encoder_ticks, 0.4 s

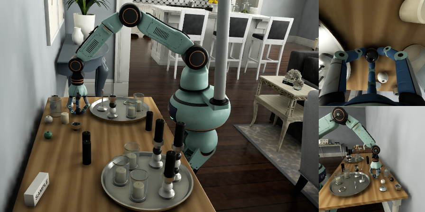R joints 5 49 85 1 39 19, 550 -55 20, 0 0 -100, 91 -42 0, 30, tips 0 -23 146, 20 12 146, -20 11 146. Torso joints 280. Base. Camera 488 1328 650, -24 -89 -39, -97 22 9
2109,2607,3014,2058,2486,2260,30,0,-23,146,20,12,146,-20,11,146,280,0,0,2048

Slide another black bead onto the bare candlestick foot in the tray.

2109,2588,3021,2057,2498,2227,15,0,-15,143,11,6,142,-11,7,142,280,0,0,2048
